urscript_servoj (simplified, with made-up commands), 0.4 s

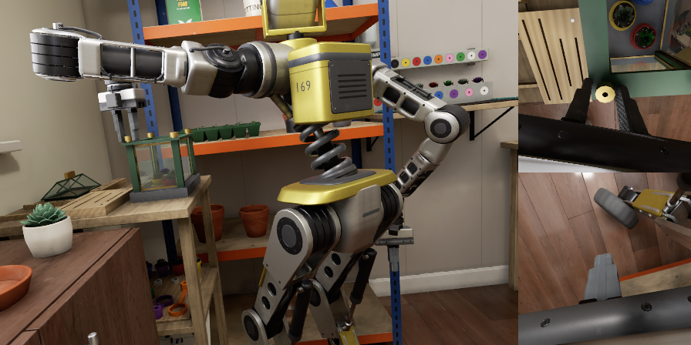R joints -58 11 4 100 -158 48 -150, -24 -270 528, -9 11 -99, 64 77 3, 0. L joints 139 81 -125 120 -77 98 166, 336 354 1009, 0 0 -100, -79 -62 0, 31. Torso joints 380. Base. Camera -625 618 1033, 81 -57 -17, -59 -80 -10
right: servoj([-1.0050, 0.1836, 0.0734, 1.7370, -2.7584, 0.8416, -2.6159])
right: rq_move(255)
left: servoj([2.4238, 1.4118, -2.1854, 2.0988, -1.3466, 1.7100, 2.8967])
left: rq_move(183)
set_torso([0.380])
set_base([0.000, 0.000, 0.0000])

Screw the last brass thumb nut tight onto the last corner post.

right: rq_move(254)
left: servoj([2.3880, 1.4157, -2.1455, 2.1001, -1.3514, 1.7169, 2.4922])
left: rq_move(218)
set_base([0.000, 0.000, -0.0001])
